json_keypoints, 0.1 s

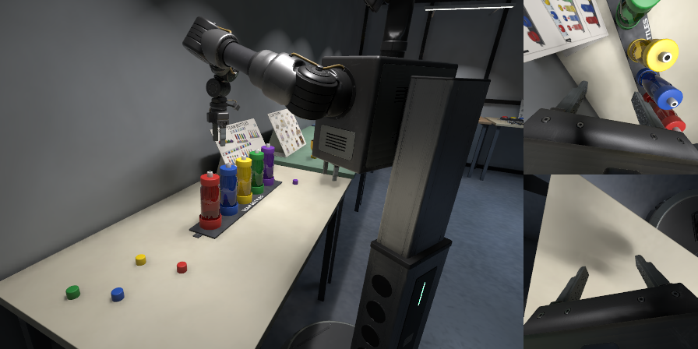R 486 -306 49, 2 0 -100, -96 28 -2, 84. L 604 244 252, 0 0 -100, -99 11 0, 79. Base. Camera -456 745 537, 78 -53 -34, -55 -84 4
{"right": {"points": [483.3, -305.2, 169.3, 535.6, -320.5, 50.3, 435.4, -291.0, 48.3]}, "left": {"points": [604.1, 244.4, 371.6, 555.0, 249.8, 251.5, 653.6, 238.5, 251.7]}, "base": [0.0, 0.0, 0.000]}

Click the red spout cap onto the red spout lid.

{"right": {"points": [482.4, -305.4, 169.5, 535.0, -320.9, 50.7, 434.8, -291.4, 48.4]}, "left": {"points": [603.4, 244.0, 372.1, 554.3, 249.5, 252.0, 653.0, 238.1, 252.2]}, "base": [6.2, 0.3, 0.111]}
